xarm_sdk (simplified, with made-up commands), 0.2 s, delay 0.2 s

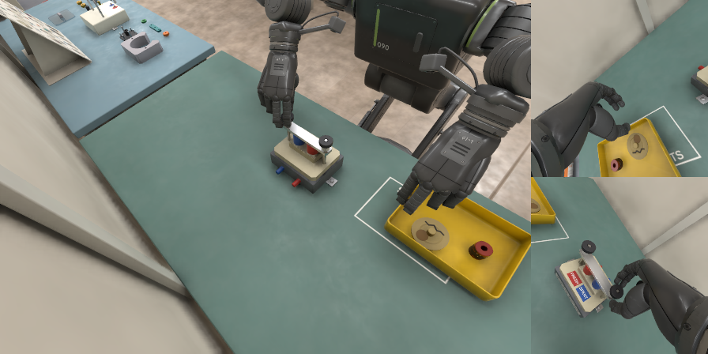R 468 -62 144, 0 0 -100, 88 47 0, 34, tips 15 23 124, 24 71 125, 7 71 125, -10 40 66, -21 39 59. L 482 260 167, 0 0 -100, -100 1 0, 34, tips 15 -22 125, 23 -71 126, 7 -72 126, -10 -40 66, -21 -39 59. Base. Camera 795 287 606, -31 -47 -83, -71 69 -13
right.set_servo_cartesian([468.2, -61.9, 143.6, -180.0, 0.1, 118.3])
right.set_gripper_position(297)
right.move_thumb(14.6, 22.6, 124.0)
right.move_index(23.8, 71.0, 125.2)
right.move_middle(6.5, 71.3, 125.0)
right.move_ring(-10.1, 39.9, 65.7)
right.move_little(-21.4, 38.8, 59.2)
left.set_servo_cartesian([481.8, 260.5, 166.7, -179.9, -0.1, -90.4])
left.set_gripper_position(304)
left.move_thumb(15.0, -22.1, 124.7)
left.move_index(23.4, -71.1, 125.5)
left.move_middle(6.6, -71.8, 125.8)
left.move_ring(-9.8, -40.0, 66.1)
left.move_little(-21.4, -38.6, 59.4)
base.move(0.0, 0.0, 0.0)

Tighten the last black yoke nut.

right.set_servo_cartesian([468.8, -60.6, 142.9, -179.9, -0.3, 119.4])
right.set_gripper_position(262)
right.move_thumb(14.6, 25.1, 123.9)
right.move_index(23.8, 67.5, 125.2)
right.move_middle(6.5, 67.8, 125.0)
right.move_ring(-10.2, 39.9, 65.9)
right.move_little(-21.1, 38.8, 59.2)
left.set_servo_cartesian([481.5, 261.7, 166.6, -179.9, -0.1, -90.5])
left.set_gripper_position(305)
left.move_thumb(15.4, -21.8, 124.7)
left.move_index(23.4, -71.2, 125.5)
left.move_middle(6.6, -72.1, 125.8)
left.move_ring(-9.9, -40.0, 66.3)
left.move_little(-20.9, -38.6, 58.6)
base.move(-0.1, 0.0, 0.0)
